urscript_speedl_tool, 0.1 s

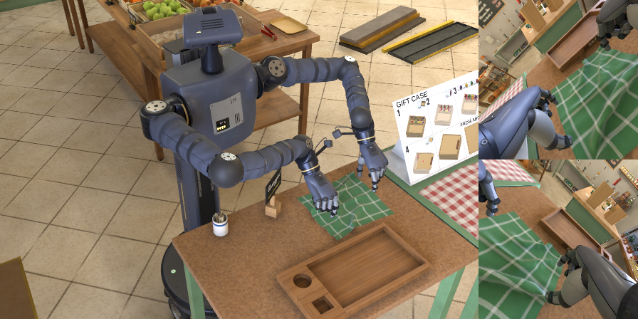R 239 1122 1152, 0 100 -1, 60 -1 -80, 36, tips 15 11 125, 15 82 126, 6 44 74, -10 40 67, -22 39 60. L 400 1122 1277, -1 100 0, -39 -1 92, 48, tips 15 -4 124, 15 -89 126, 6 -44 74, -10 -41 66, -22 -39 60. Base. Camera 1169, -2 62 78, 100 3 0

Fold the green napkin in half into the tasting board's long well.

speedl(in_tool([-0.004, -0.020, -0.002, 0.00, 0.00, 0.00]), a=5) # right
rq_move(158) # right
set_thumb([0.000, 0.000, 0.000]) # right
set_index([0.000, 0.000, 0.000]) # right
set_middle([0.000, 0.000, 0.000]) # right
set_ring([0.000, 0.000, 0.000]) # right
set_little([0.000, 0.000, 0.000]) # right
speedl(in_tool([-0.005, -0.017, 0.000, 0.00, 0.00, 0.00]), a=5) # left
rq_move(128) # left
set_thumb([0.000, 0.000, 0.000]) # left
set_index([0.000, 0.000, 0.000]) # left
set_middle([0.000, 0.000, 0.000]) # left
set_ring([0.000, 0.000, 0.000]) # left
set_little([0.000, 0.000, 0.000]) # left
set_base([0.000, 0.000, 0.00])
